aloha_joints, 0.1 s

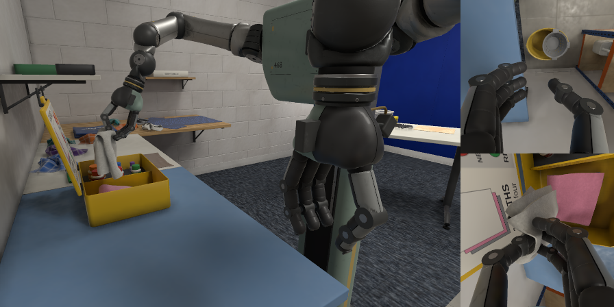R joints 115 54 -124 116 -58 -15 -32, 585 -278 246, 45 1 -89, -89 0 -45, 6, tips 0 -11 145, 23 3 145, 0 12 148, -23 3 145. L joints 121 71 -123 116 -83 7 38, 434 403 242, -1 1 -100, 9 100 1, 31, tips 0 25 145, 23 -23 147, 0 -23 147, -23 -23 146. Torso joints 774. Base. Camera 676 580 412, -49 -83 -28, -86 51 1
[2.115, 1.237, -2.153, 2.026, -1.447, 0.122, 0.656, 0.24, 0.000, 0.025, 0.145, 0.023, -0.023, 0.147, 0.000, -0.023, 0.147, -0.023, -0.023, 0.146, 2.015, 0.934, -2.158, 2.018, -1.005, -0.254, -0.557, 0.05, 0.000, -0.011, 0.145, 0.023, 0.003, 0.145, 0.000, 0.012, 0.148, -0.023, 0.003, 0.145, 0.774, 0.000, 0.000, 0.000]

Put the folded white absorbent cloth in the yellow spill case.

[2.114, 1.236, -2.154, 2.024, -1.446, 0.122, 0.655, 0.25, 0.000, 0.025, 0.145, 0.023, -0.023, 0.147, 0.000, -0.024, 0.146, -0.023, -0.023, 0.146, 1.960, 0.966, -2.178, 2.010, -0.926, -0.336, -0.628, 0.00, 0.000, -0.005, 0.142, 0.023, 0.002, 0.144, 0.000, 0.004, 0.145, -0.023, 0.001, 0.144, 0.774, 0.000, 0.000, 0.000]
